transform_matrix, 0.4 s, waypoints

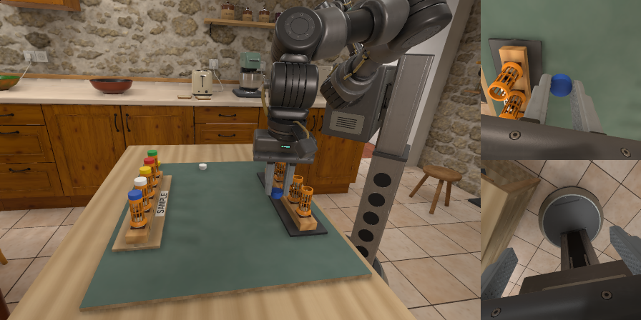R 317 15 1144, 0 0 -100, 0 -100 0, 110. L 38 739 974, 6 -8 -100, 82 57 0, 24. Base. Camera -153 1160 1222, 52 -76 -38, -82 -58 5
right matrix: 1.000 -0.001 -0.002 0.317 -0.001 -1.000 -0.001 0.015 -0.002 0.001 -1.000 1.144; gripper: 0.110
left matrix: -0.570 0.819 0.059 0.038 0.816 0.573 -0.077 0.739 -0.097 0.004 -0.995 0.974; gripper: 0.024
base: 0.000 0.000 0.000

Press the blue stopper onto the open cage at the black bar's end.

right matrix: 1.000 -0.001 0.000 0.317 -0.001 -1.000 0.000 0.015 0.000 0.000 -1.000 1.144
left matrix: -0.569 0.820 0.060 0.003 0.816 0.572 -0.086 0.674 -0.104 0.000 -0.995 0.988; gripper: 0.000
